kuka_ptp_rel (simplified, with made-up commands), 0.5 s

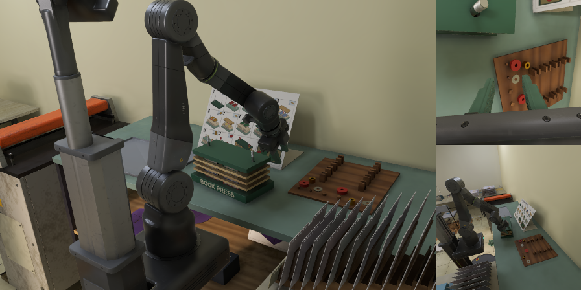R joints 12 17 111 15 24 67, 472 -130 166, 49 0 -87, 87 -3 49, 40. Torso joints 477. Base. Camera -685 -765 760, 73 56 -39, 59 -81 -7

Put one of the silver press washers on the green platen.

PTP_REL {A1 3.08, A2 15.93, A3 -18.61, A4 -9.49, A5 19.91, A6 -5.22}
